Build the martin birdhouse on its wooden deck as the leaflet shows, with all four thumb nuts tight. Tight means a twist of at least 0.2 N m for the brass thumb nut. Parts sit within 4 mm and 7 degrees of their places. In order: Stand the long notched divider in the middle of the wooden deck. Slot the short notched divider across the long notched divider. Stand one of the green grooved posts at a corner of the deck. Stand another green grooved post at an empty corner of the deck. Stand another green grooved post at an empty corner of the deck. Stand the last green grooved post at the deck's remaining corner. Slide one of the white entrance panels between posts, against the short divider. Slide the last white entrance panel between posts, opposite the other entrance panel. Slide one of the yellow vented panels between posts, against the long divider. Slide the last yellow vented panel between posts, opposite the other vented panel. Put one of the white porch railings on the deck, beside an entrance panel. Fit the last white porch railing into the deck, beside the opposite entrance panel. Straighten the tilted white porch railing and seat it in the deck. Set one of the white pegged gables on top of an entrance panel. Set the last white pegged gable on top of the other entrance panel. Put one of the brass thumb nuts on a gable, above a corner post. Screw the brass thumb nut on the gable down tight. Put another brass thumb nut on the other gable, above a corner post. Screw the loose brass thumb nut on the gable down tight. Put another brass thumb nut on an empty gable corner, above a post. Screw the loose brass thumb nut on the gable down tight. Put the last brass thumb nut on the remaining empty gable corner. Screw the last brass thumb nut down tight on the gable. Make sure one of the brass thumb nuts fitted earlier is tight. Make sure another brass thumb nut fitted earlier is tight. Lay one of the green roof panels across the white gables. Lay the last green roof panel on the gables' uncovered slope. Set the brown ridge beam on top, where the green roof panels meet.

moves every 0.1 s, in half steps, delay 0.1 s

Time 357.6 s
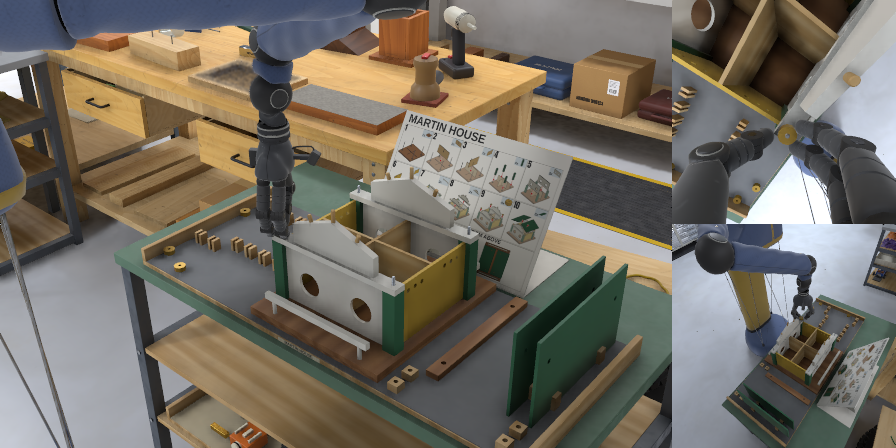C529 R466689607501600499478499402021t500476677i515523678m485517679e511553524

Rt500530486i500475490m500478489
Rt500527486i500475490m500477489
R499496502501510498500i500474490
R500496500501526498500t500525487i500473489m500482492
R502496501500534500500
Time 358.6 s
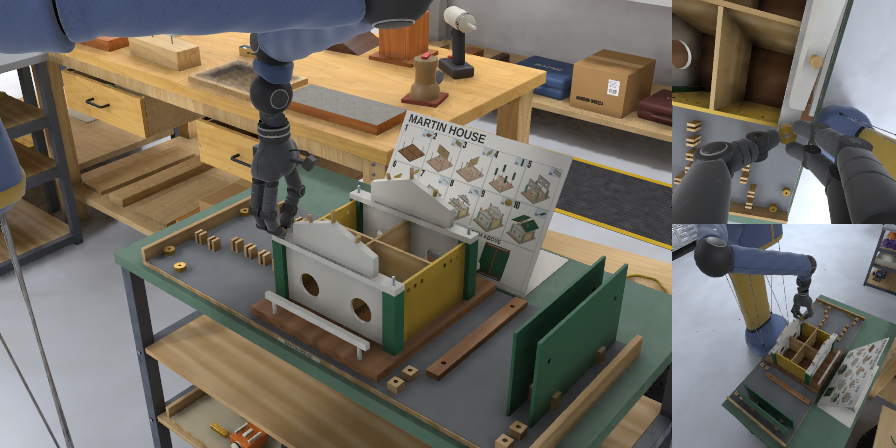C529 R466689607501600499439500420010t500484674i515519678m485514677e512556522

R501500498500540500500
R501500498500540500500t500523489m500477489
R500504500498530499500i500477490
R502506501498514499500
hold
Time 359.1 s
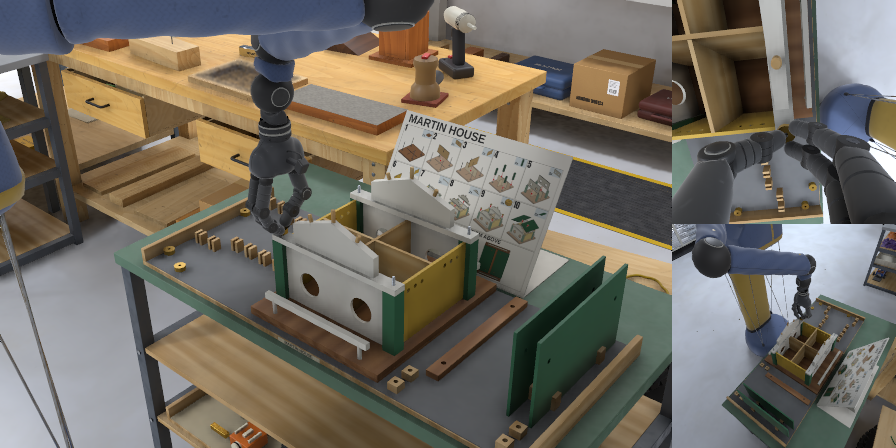C529 R466688607500600499421500439000t500491671i515515676m485512677e512557521

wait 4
Rt500515493i500482493m500482492
Rt500513494i500483493m500483492
Rt500507498i500488496m500489496
Rt500494503i500499500m500502500
Rt500487505i500506501m500509501
Rt500484505i500507501m500511501
Rt500482506i500507501m500511501
Rt500479507i500505501m500508501
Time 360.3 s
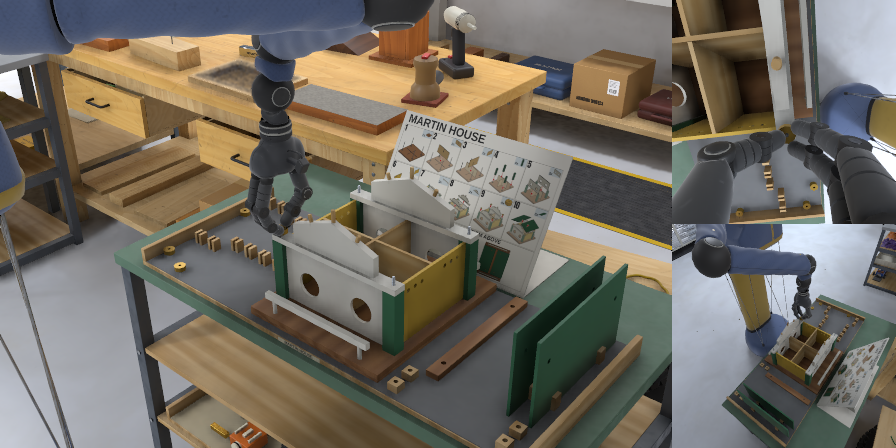C529 R467688607500600499420500439008t500489671i515521677m485520678e512557521

Rt500482506i500501501m500502500
R496498501t500496501i500502500m500501500
Rt500502499i500501500
R496488501t500505498
R496472501
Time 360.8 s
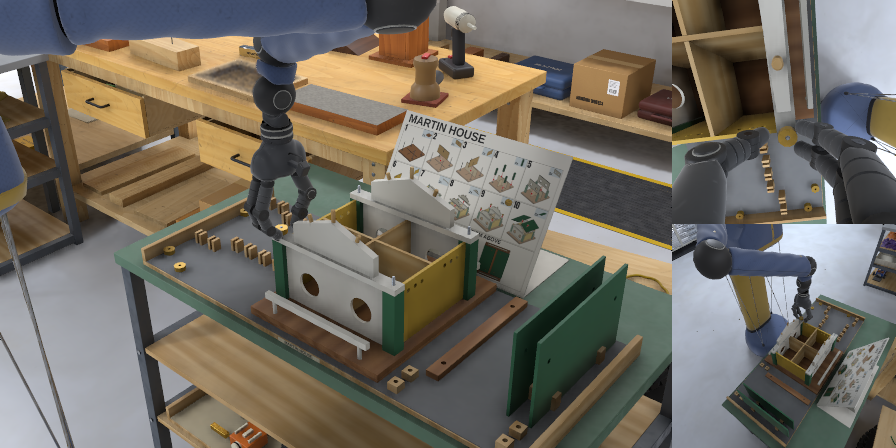C529 R467689607500600499420500440030t500471677i515524678m485525678e512557521

R490460503
R466460518500494500500
R439472534500488500500
R423502543498484499500e490508577
R419532543498482499500e486522588
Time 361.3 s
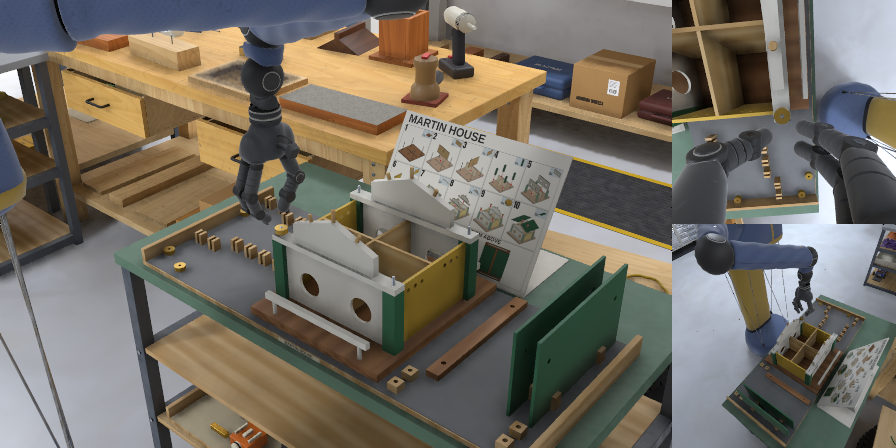C529 R458682612501600500424500435028t500474676i515524678m485525678e510554532

R419548543500484500500
R420552540500484500500
R422550540502484501500
R422554540502484501500
R422552540502484501500e466542579
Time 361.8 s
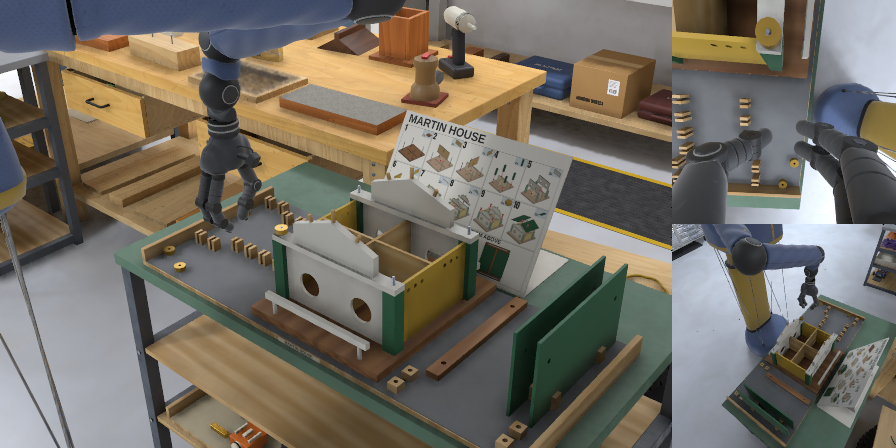C529 R436696624501600499435500424028t500474676i515525678m485525678e503567556

R422550540502484501500t500499500i500501500e462540578
R422552540500484500500
R421552542500482500500
R424554541502484501500
R430554535502486501500
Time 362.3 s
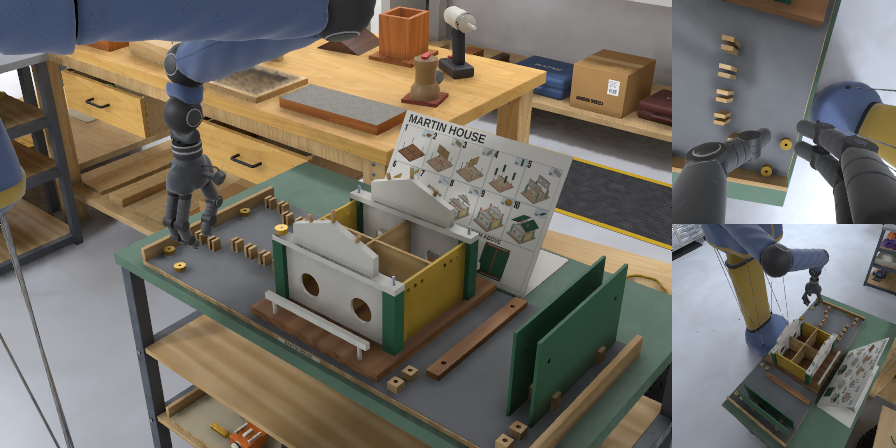C529 R415711635501600499449499414029t500473677i515525678m485525678e490579578

R452550521502490501500
R477544511
R493530502503498499500
R496518499
R497508501
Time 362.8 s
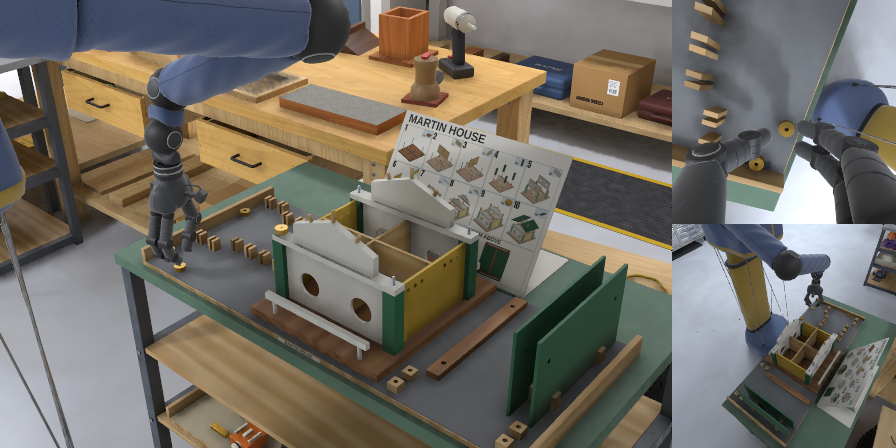C529 R407723639501600499454500411030t500473677i515525678m485525678e485588584

R497504501
hold
hold
R498500499
R500508500
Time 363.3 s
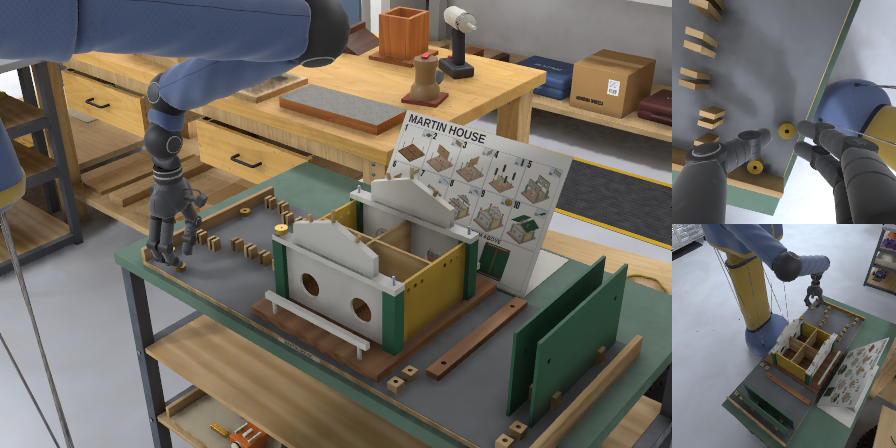C529 R407724640501600500454500411030t500473677i515525678m485525678e485589584

R500518500e498508499
R497524501
R496522501
R496512499
R498502499500500500500
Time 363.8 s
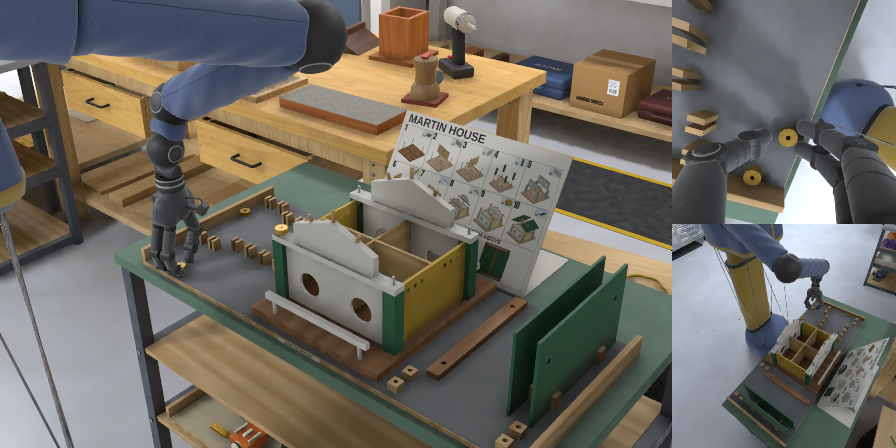C529 R407729640501600500454500411029t500473676i515525678m485525678e484592584

hold
Rt500504500i500496500m500496500
Ri500495500m500495500
hold
Rt500505500i500495500m500495500
Rt500505500i500495500m500495500
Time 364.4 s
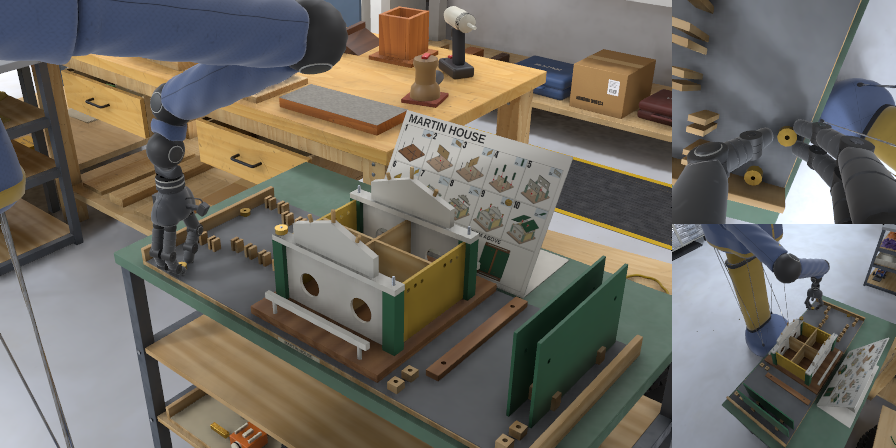C529 R407729640501600500454501411022t500475677i515520678m485520678e484591584

Rt500505500i500495500m500495500
Rt500506500i500495500m500495500
Rt500507499i500495500m500495500
Rt500502499i500499500m500495500
Rt500507497i500496498m500496498
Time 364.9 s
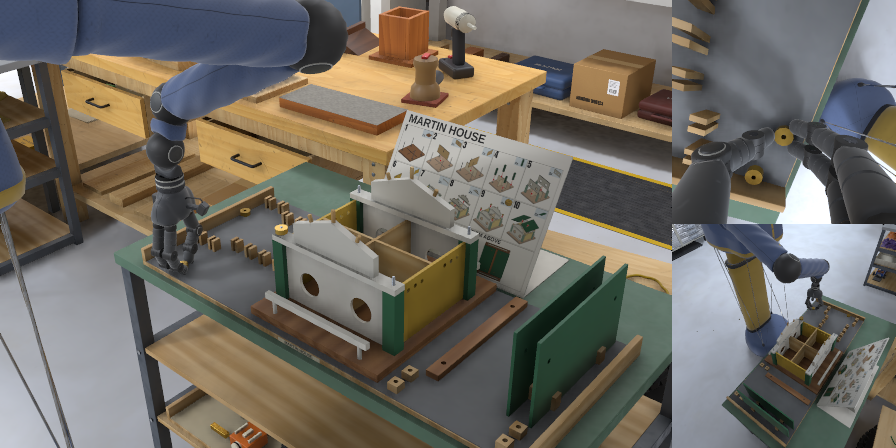C529 R407729640501600501454501411016t500476678i515516679m485515679e484591584

Rt500513495i500492496m500493496
Rt500518493i500489495m500490495
hold
Rt500516494
hold
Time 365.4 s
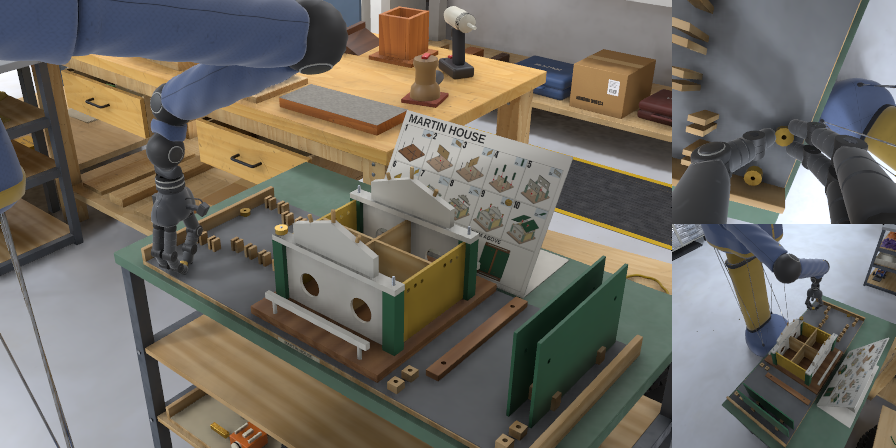C529 R407729640501600500454501411013t500478676i515515678m485514677e484592584

hold
R496488499
R498470499
R504444501
R515426501500498500500
R545424505500496500500
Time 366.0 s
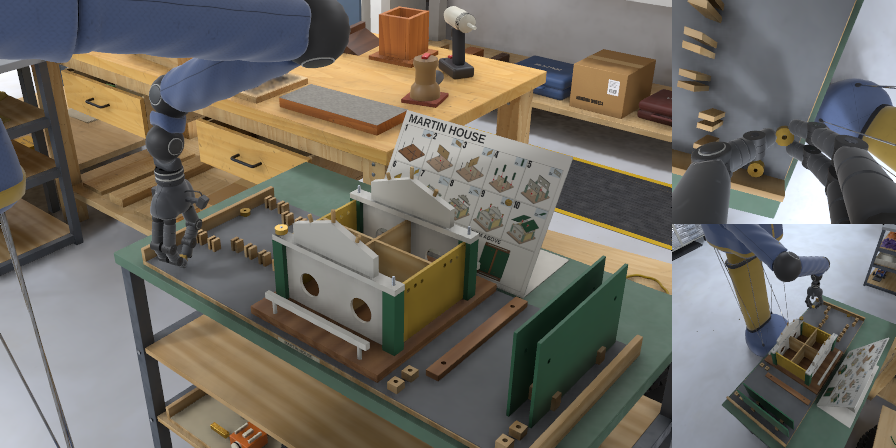C529 R408721640500600500454500411013t500479676i515515678m485514677e487584582

R572436507498492499500e539436461
R587444507498492499500e536440458
R588446508498492499500e536442453
R590446511500490500500e532446452
R590446511500490500500e530448451
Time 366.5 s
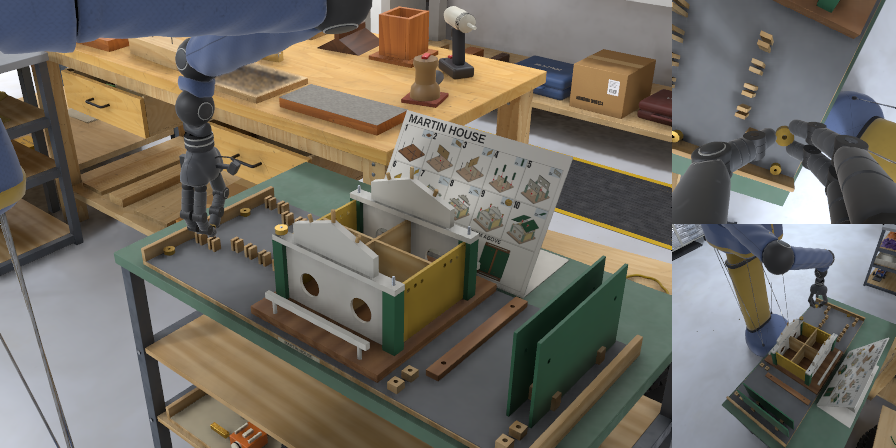C529 R429704642501600500461500408013t500479676i515515678m485514677e496568571

R588448508498492499500
R588448508498492499500
R588446508500490500500
R588446508500490500500
R590448509499490497500
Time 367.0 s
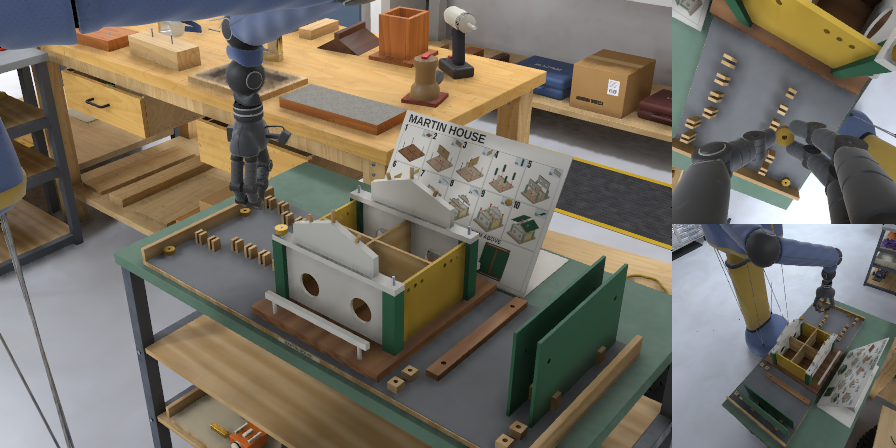C529 R455690644500600500470500405013t500479676i515515678m485514677e503555558

R588448508499490497500e510454472
R588446510501492498500
R588446510501492498500
R588448508500490500500
R588448508500490500500
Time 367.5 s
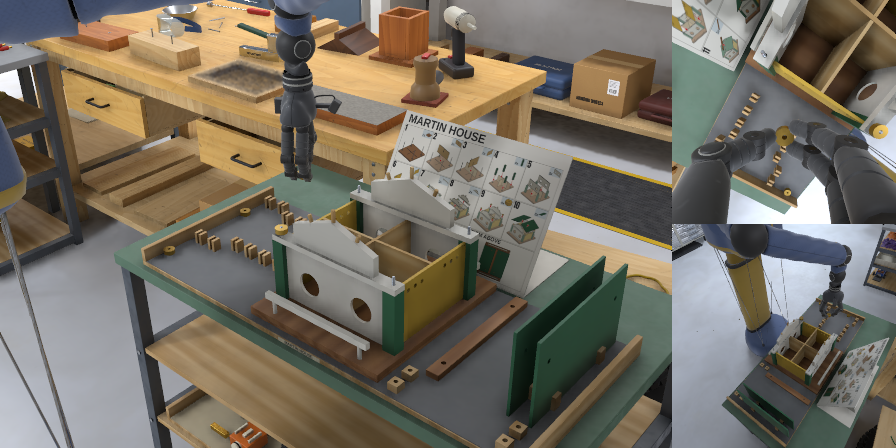C529 R481676646501600500478500402013t500479676i515515678m485514677e505544550

R591450507499490497500t500514495i500488495
R588462508499490497500e499478496
R568506507501494498500e499502504
R541552504501496498500
R516568502
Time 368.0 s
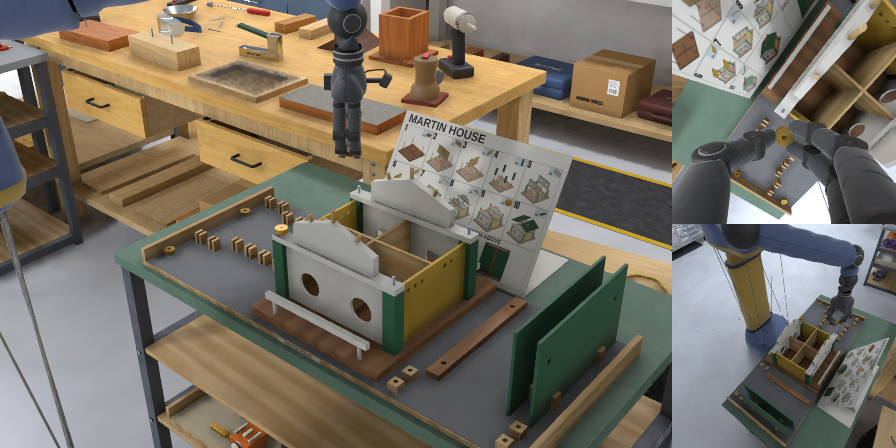C529 R503671648501600499486499401013t500479676i515515678m485514677e505542549

R504556501
R496538499
R494522498
R494508498
R496504501500500500500
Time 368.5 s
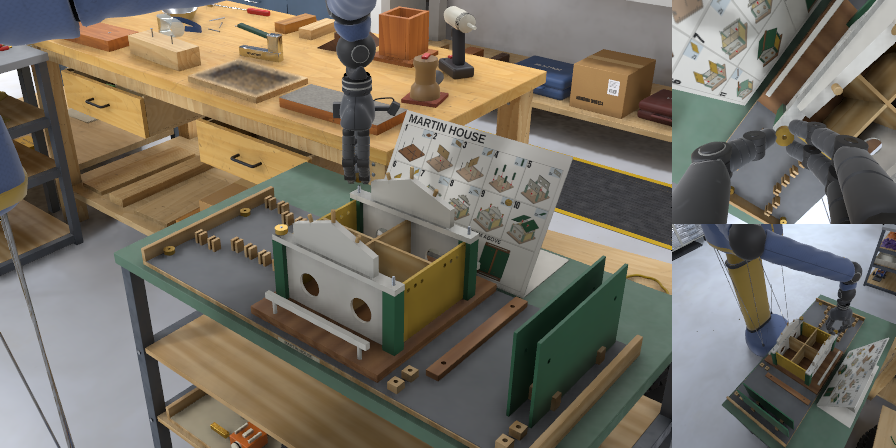C529 R505683649501600499487500401013t500479676i515515678m485514677e505548551

hold
hold
hold
R496496499
hold
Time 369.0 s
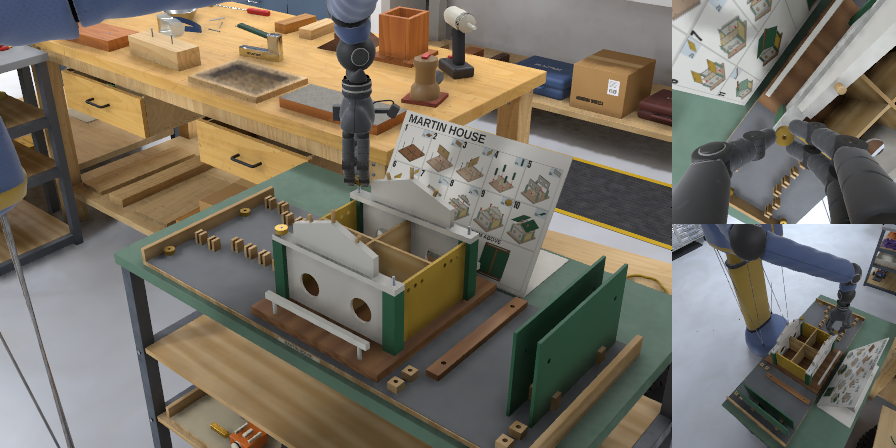C529 R505684649501600499487499401013t500479676i515515678m485514677e505548551

hold
hold
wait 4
R496500501
R496504501
R497504501
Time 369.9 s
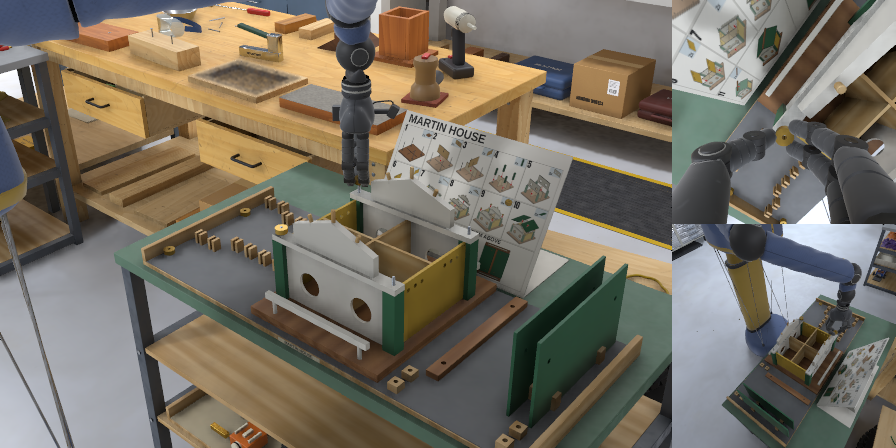C529 R504685649501600499487499401013t500479676i515515678m485514677e505549551

R497502501
R497502501
R496502499
R496500499
hold
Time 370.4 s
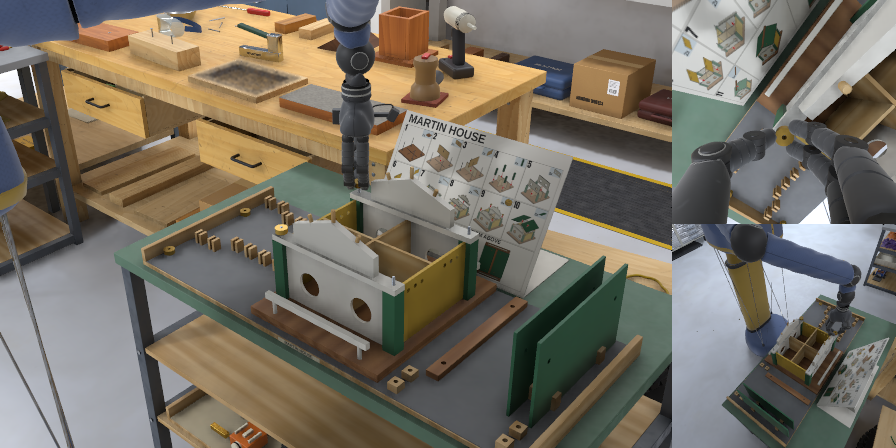C529 R504686649501600499487499401013t500479676i515515678m485514677e505550552

hold
R497502501
R497506501
R496508499499500497500
R496506499499506497500
R497502501499542497500
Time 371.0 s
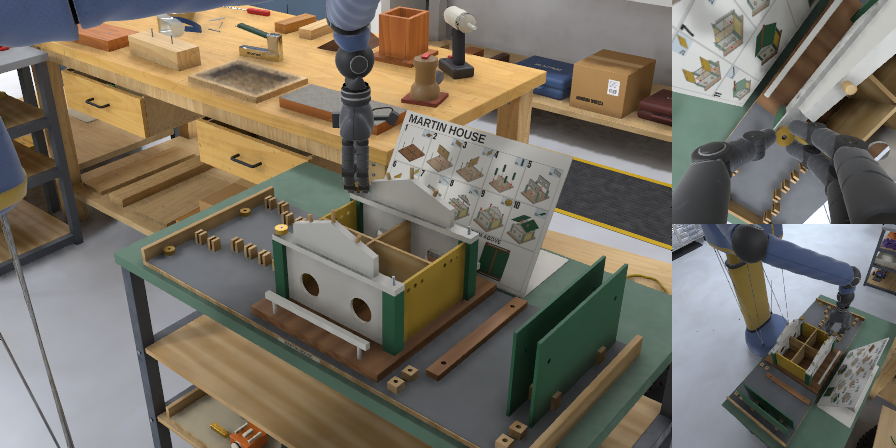C529 R504688649502600499485499401013t500479676i515515677m485514677e505551553

R498500499501580498500
R496500499500598500500e504536495
R499500497500600500500
R496500499498600499500
R496498499498600499500
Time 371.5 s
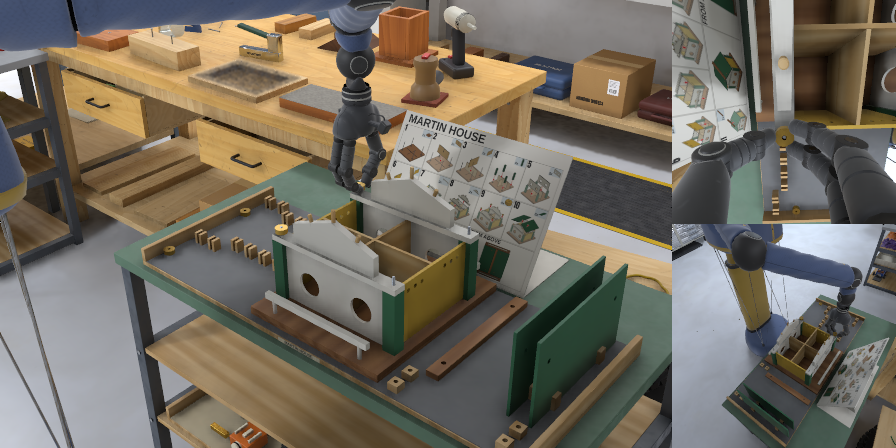C529 R504688649501600498415499448013t500479676i515515677m485514677e506559550

R497500497500600500500e502536494
R497500497500600500500
R497500497498574499500
R496500499498532499500
R496500499
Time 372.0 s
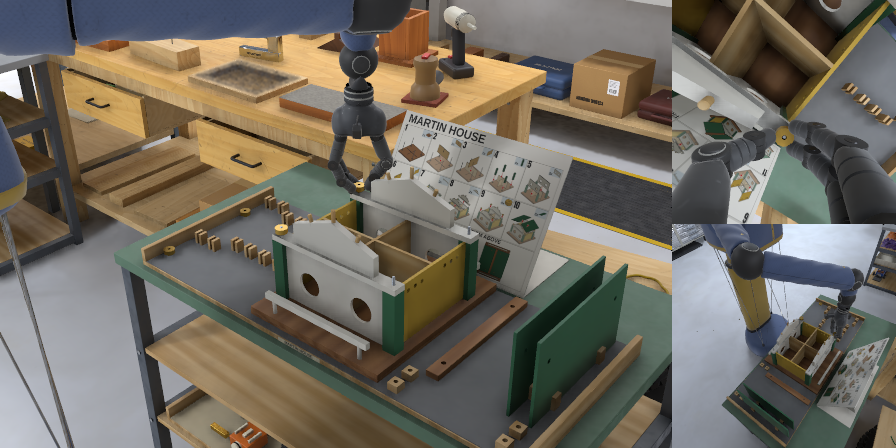C529 R505688649499600498401500517013t500479676i515515677m485514677e506566548

hold
Rt500513496
Rt500506498i500495498m500495498
Rt500499500i500501500m500501500
Rt500498500i500502500m500502500
Rt500497500i500503500m500503500
Rt500497500i500503500m500503500
Ri500503500m500503500
Rt500499500
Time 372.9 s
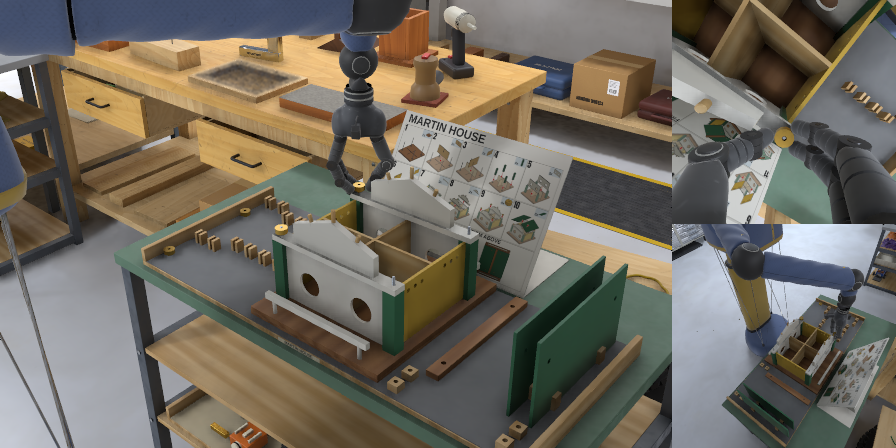C529 R505689649499600497401500517022t500474677i515519678m485518677e506566548

Rt500502500m500502500
R498496499502474501500m500501500
R500494500504436499500
R502494501504412499500i500502500m500503500e501474504
R501494504503404499500t500499500
R496496505500402500500t500499500i500502500m500503500
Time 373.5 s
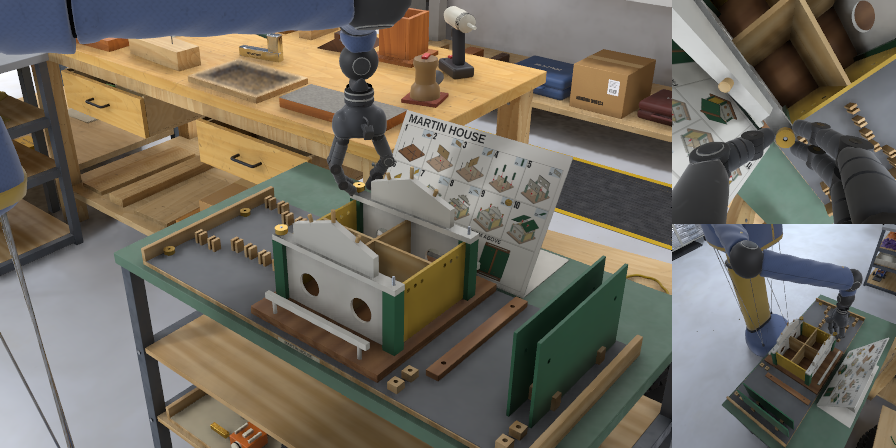C529 R505688649500600499406500467022t500476677i515521678m485521678e506561548

R494498504500402500500
R496496505500400500500e495468521
R496496501500400500500i500501500
R495494502500416500500t500505500i500496501m500496501
R495494502500450500500i500501501
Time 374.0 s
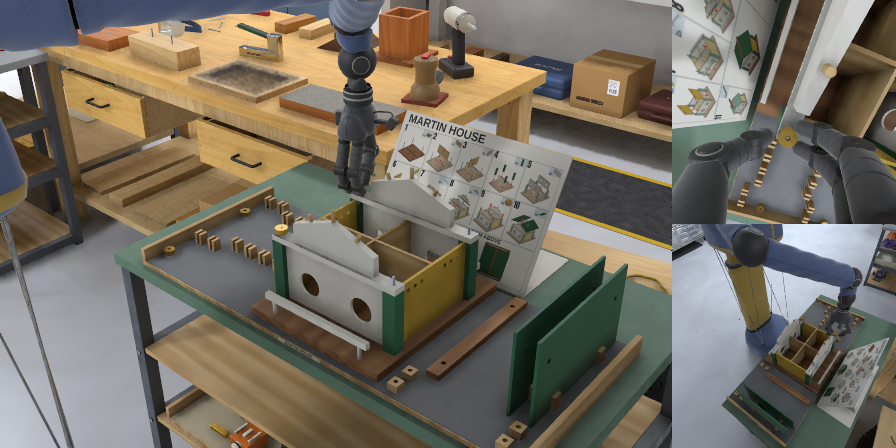C529 R505688650501600499471499404024t500475677i515523678m485523678e504552553

R496498499500500500500t500505500i500501500
R501498498502554501500t500501499i500498499m500499499e503522492
R501498498500590500500t500504498i500494498m500496498
R499498497501600498500t500509496i500490497m500492496
R498500495501600498500t500512495i500489496m500489496
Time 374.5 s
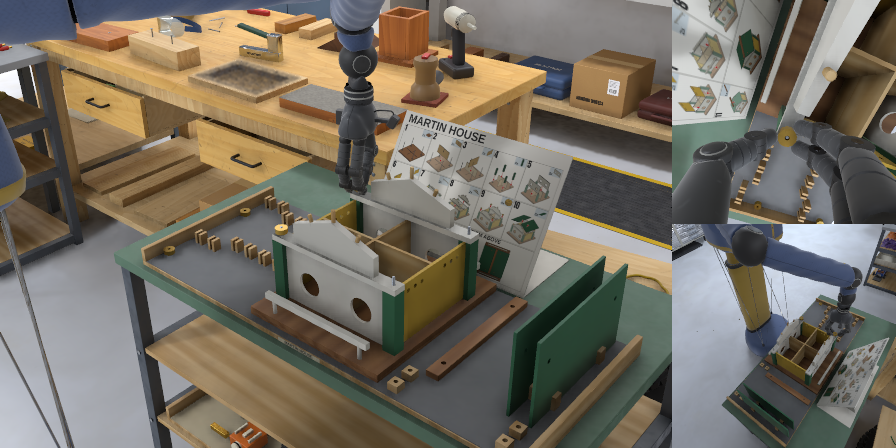C529 R505688650500600499441499419016t500481676i515520678m485520678e505557550

R499496496500600500500i500491497m500491497e504536489
R498498495500598500500t500509497i500493498m500493498
R496496494500596500500t500503499i500498499m500498499
R496496494500590500500t500499500i500501500m500501500
R497496497500530500500t500498500i500503500m500503500e499508502
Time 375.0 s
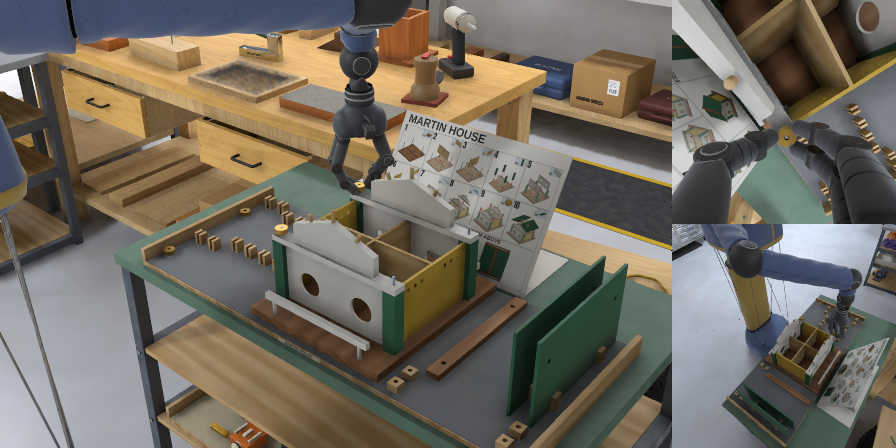C529 R505688649500600500400500508016t500481676i515519677m485519677e507566545

R496498501500452500500t500498500i500503500m500503500
R495496502498410499500
R496496505498400499500
R497496508500400500500i500499500e494472523
R496498505500402500500t500499500i500499500e494468523
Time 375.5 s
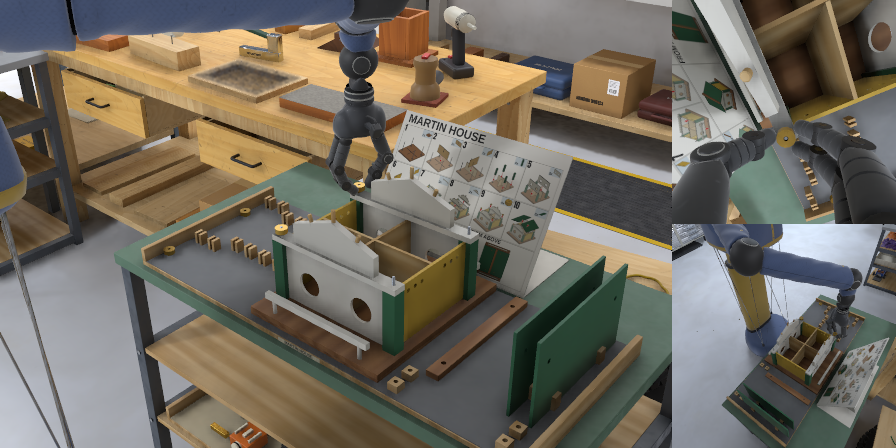C529 R505688649500600499415500447021t500478676i515522677m485522677e506559549

R497496503500402500500t500498500i500500501
R495496502500400500500
R494496500500418500500t500503501i500501501m500497501
R496496501500454500500t500503501i500501500m500501501
R498498499500506500500t500504501
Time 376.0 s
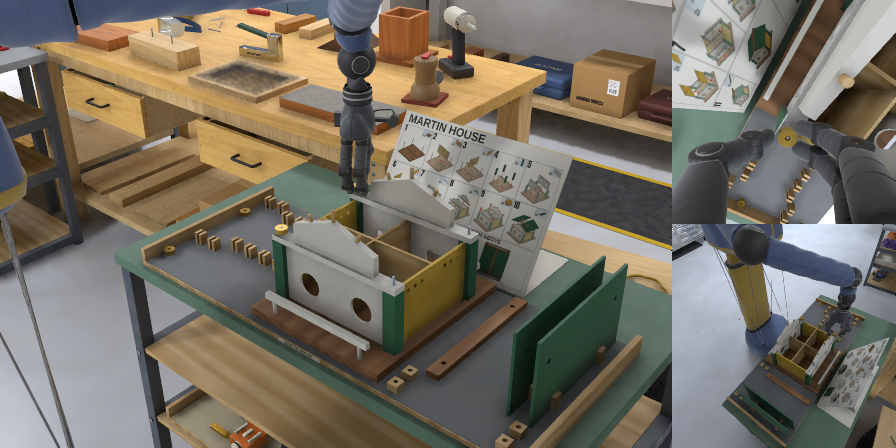C529 R505688650501600499483499402021t500478676i515522678m485521678e504552553

R499498497500560500500t500500499i500497499m500499499e505524493
R499498496500592500500t500506497i500492498m500493498
R501496498501600498500t500511495i500488497m500488497
R499496497501600498500t500513495i500488497m500488497e504536489
R498496495500600500500m500490497
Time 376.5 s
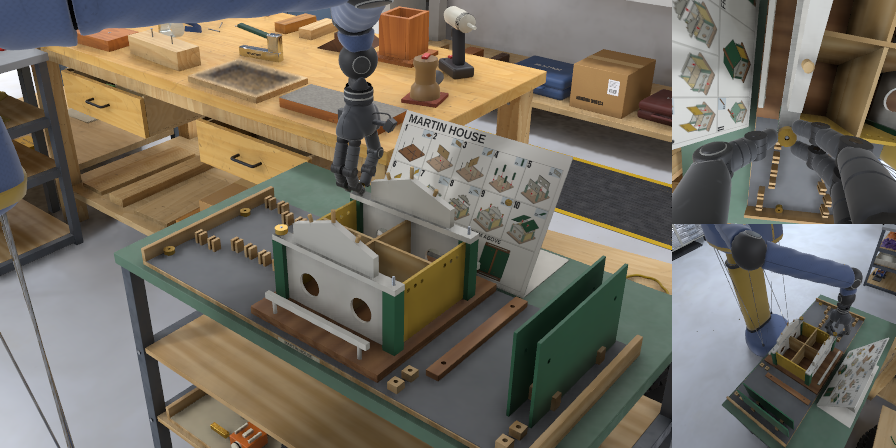C529 R505688649500600499419500441014t500482675i515518677m485518678e506559549

R498496495500598500500t500508497i500493498m500494498
R498496495500596500500t500503499i500499499m500499499
R496498494501586498500t500499500i500502500m500502500e501526490
R497496497500522500500t500498500i500503500m500503500
R496496501500446500500t500498500i500503500
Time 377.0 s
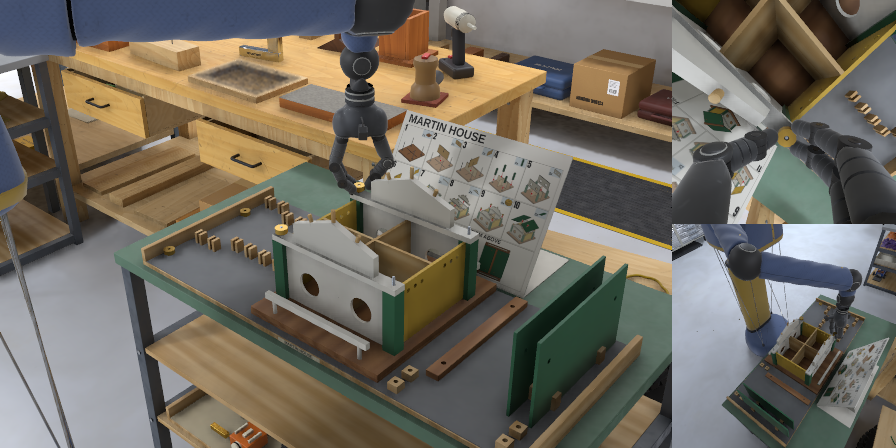C529 R505688648500600500401500510017t500480676i515519678m485520678e507565545

R496498505500408500500
R496496505498400499500i500501500m500501500
R496496505500400500500e495468526
R496498505500402500500
R496496505500402500500t500499500
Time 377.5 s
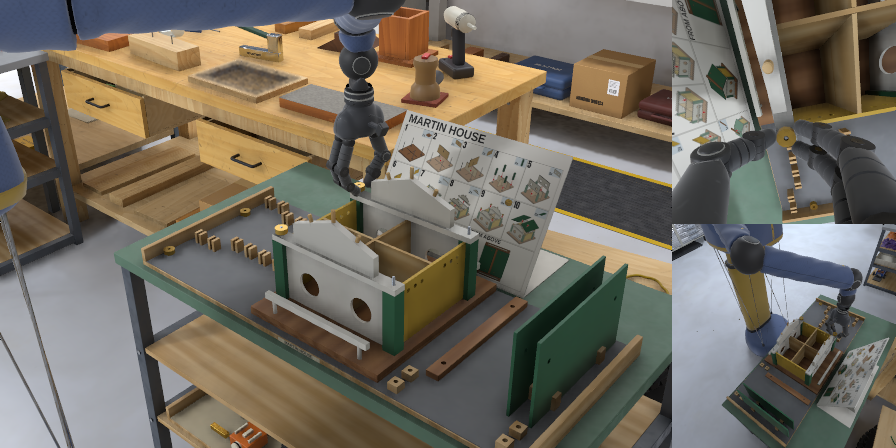C529 R505688650500600499434500425020t500478676i515522678m485522678e505557550

R495496502500400500500
R496496501500422500500t500503500i500501500m500496500
R496496501500458500500t500501500i500499500m500499500e496488511
R496496501500484500500t500505499i500496499m500496499
Rt500509497i500492498m500493497
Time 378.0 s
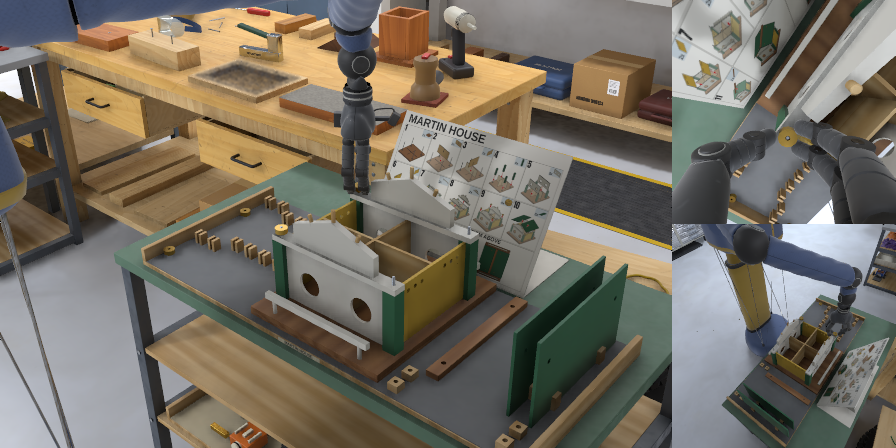C529 R505688650501600499486499401019t500480676i515522678m485521678e504551553

Rt500511495i500490496m500490496
Rt500505498i500494498m500494498
Rt500506498i500493498m500493498
hold
R497496501501510498500t500507497
R500496500501546498500t500508497i500493498
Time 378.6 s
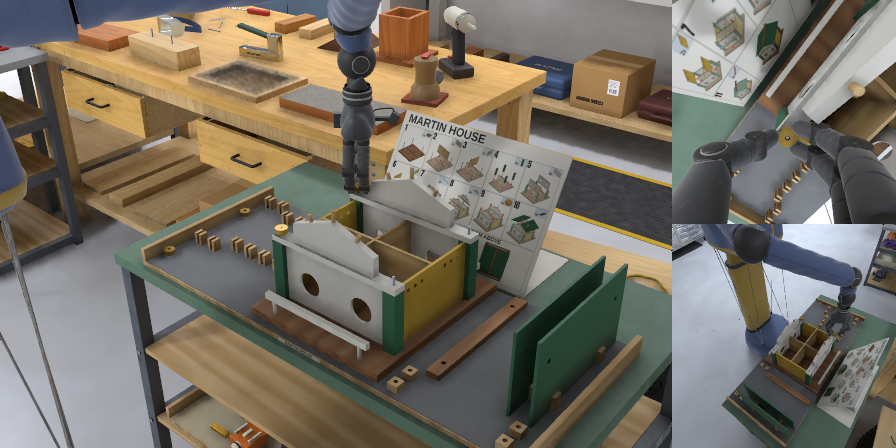C529 R505688650501600499483499401014t500482675i515520677m485519677e504552553

R501498498502582501500t500509497i500491498m500491498
R501498498502600501500t500510496i500490497m500490497
R499496496500602500500t500511496e504536489
R499496496500598500500i500490497m500490497
R497498497498596499500t500511496i500491497m500491497
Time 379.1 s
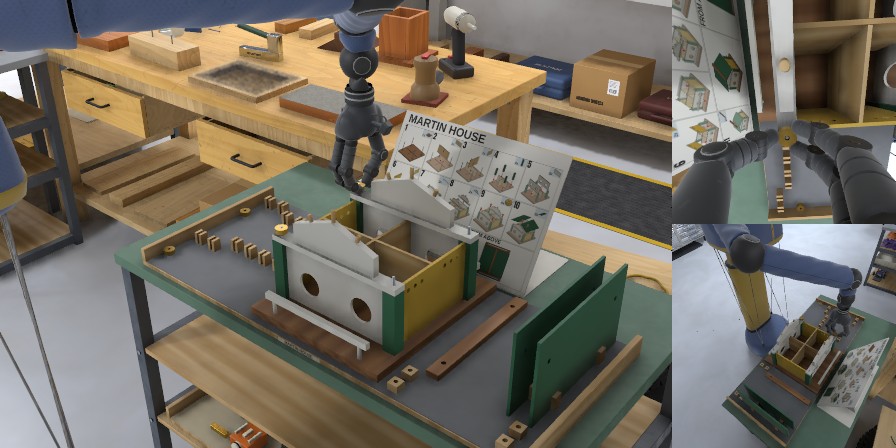C529 R505688649500600500413500450014t500482675i515519677m485518678e506561548

R498496495498596499500t500505499i500496499m500496499e500528494
R498498495500596500500t500500499i500501500m500501500
R497498497501552498500t500498500i500502500m500502500
R496498499500474500500t500497500i500503500m500503500
R495498502500420500500t500498500
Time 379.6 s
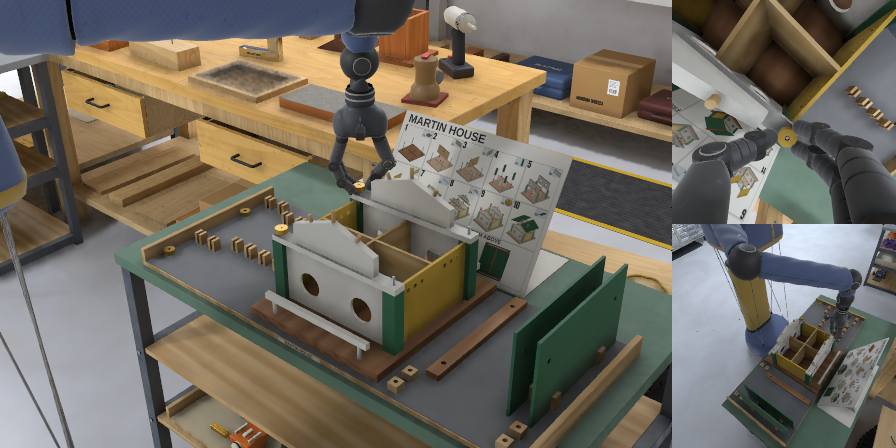C529 R505688648500600500400500497018t500480676i515521678m485521678e507565546

R496496505500404500500
R496494505500402500500e496470524
R496496505500402500500
R494496504500402500500t500499500
R495496502500400500500t500498500m500501500e492468523
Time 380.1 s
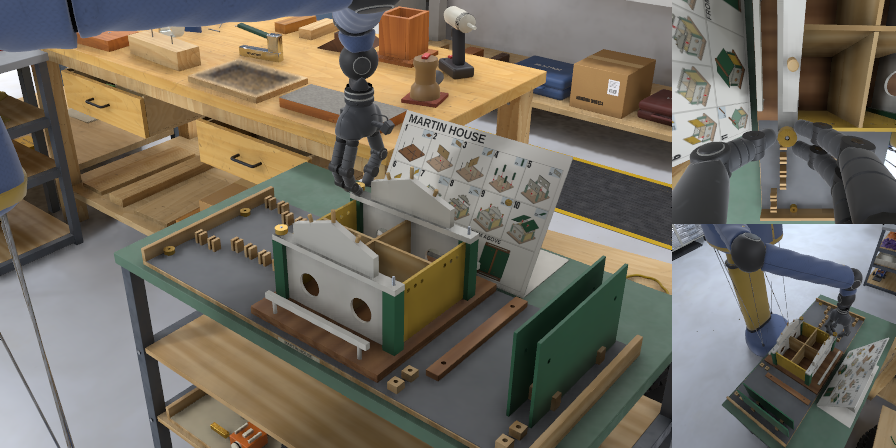C529 R505688650500600499443499418021t500478676i515522678m485522678e505557551

R495496502500410500500t500503501i500496500m500495500
R496496501500444500500t500503501m500495500
R496498499500488500500i500496500
R498498499501542498500t500500499i500499499m500499499
R501498498501584498500t500505497i500496498m500496498
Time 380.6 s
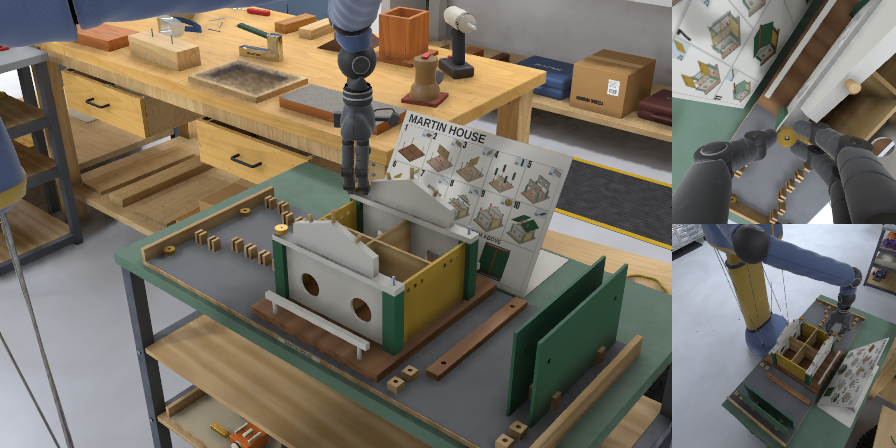C529 R505688650501600499470499405017t500480677i515520678m485520679e505553552

R501498498500600500500t500510495i500492497m500491496e504538489
R499496497500602500500t500512495i500491497m500489496
R499496497501600498500m500488496
R497496497501596498500t500509497i500493498m500490497
R497494497500596500500t500504499i500497499m500496499e501530490
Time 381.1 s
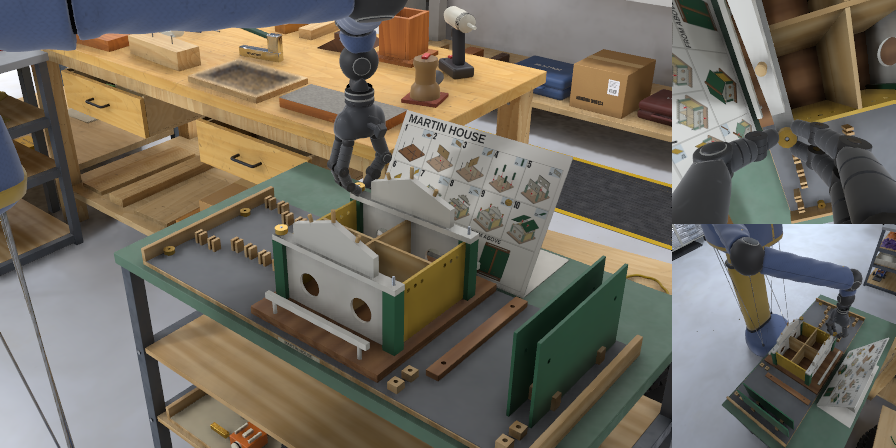C529 R505689649500600500405500469014t500482675i515518677m485519678e506563547

R497496497500596500500t500499500i500501500m500501500
R496496499500544500500t500498500i500503500m500503500
R497496501500464500500
R497496503500416500500i500502500
R496498505500404500500e495472520
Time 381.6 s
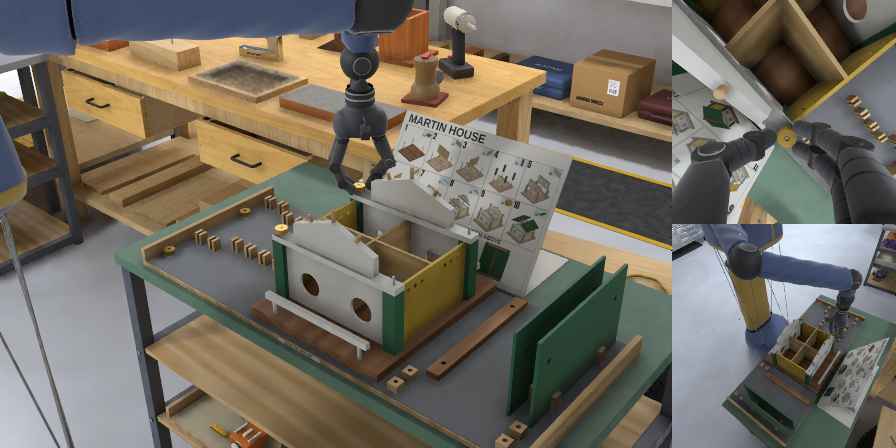C529 R505688649500600500403500477019t500479675i515521677m485522678e506564547

R496496505500402500500
R494496504500402500500
R495496502500402500500e495470521
R495498502500400500500
R497496503500414500500t500502501i500502500m500496500
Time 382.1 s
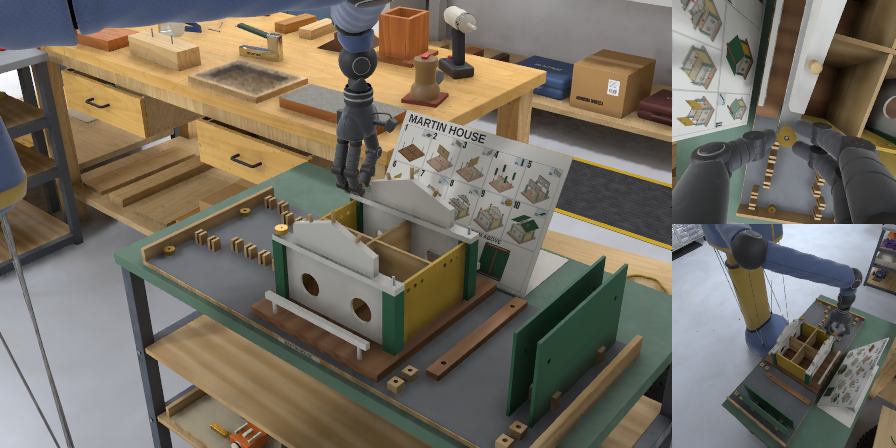C529 R505688650500600499462499407020t500479675i515522677m485522678e505554552

R496496501500448500500
R496494501503478499500t500499501i500500501m500499500
Rt500503498i500495499m500496498
R498498499500498500500t500508496i500491498m500492497
Rt500509496i500491497m500492497
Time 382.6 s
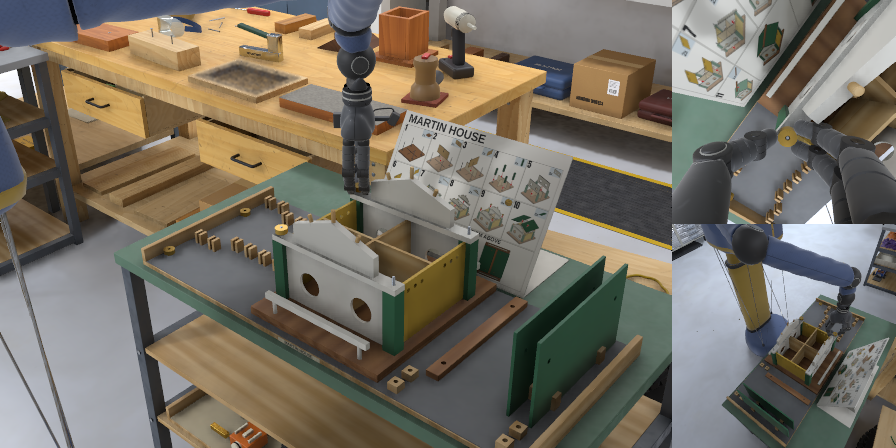C529 R505688650501600500487500401016t500482675i515521677m485520678e505552552

hold
R498496499500516500500t500509496i500492497m500491496
R498496499500556500500
R501496498500588500500t500510497i500491498m500490497e505532491
R501496498500600500500t500509497i500492498m500491498
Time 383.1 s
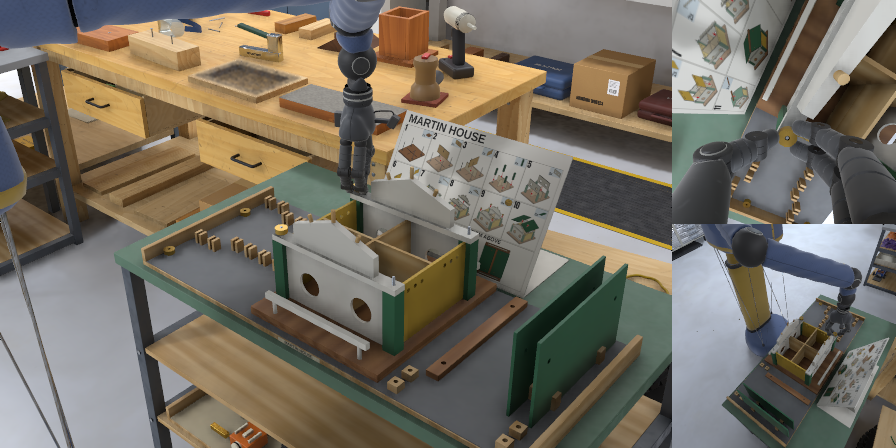C529 R505689650500600500451500413014t500483675i515519677m485519677e505556551

R499496496500602500500t500510496i500491497
R499496496500598500500m500491497
R498498495498596499500t500509497i500493498m500493498e500528494
R498496495498596499500t500503499i500498499m500497499
R495496496501594498500t500499500i500501500m500501500
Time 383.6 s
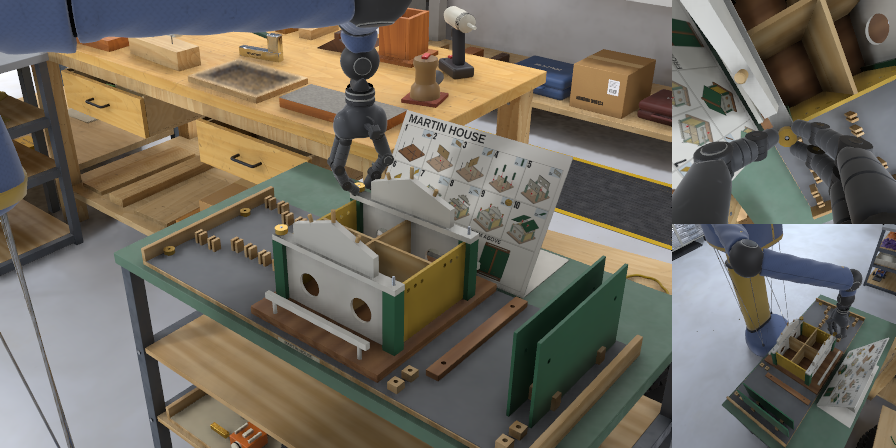C529 R506688649500600500401500489014t500482675i515519677m485519678e506564547

R497496497501536498500t500498500i500502500m500502500
R498498499500458500500t500498500i500503500m500503500
R496498505498414499500
R496498505498402499500e493468525
R496496505500400500500i500499500
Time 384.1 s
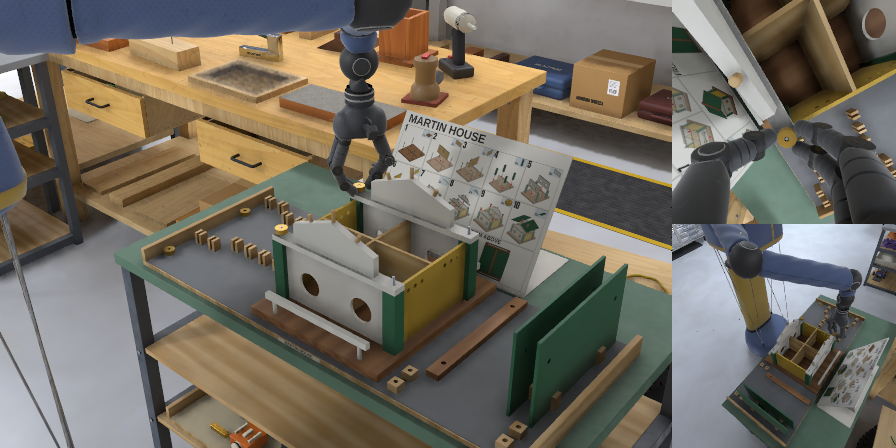C529 R506689649500600499409500458020t500479676i515522677m485522678e506562548

R494496504500402500500i500499500
R495496502500402500500t500499500
R495496502500400500500t500498500i500501500e493470521
R495496502500416500500t500503501i500496501m500495500
R496496501500452500500t500503501
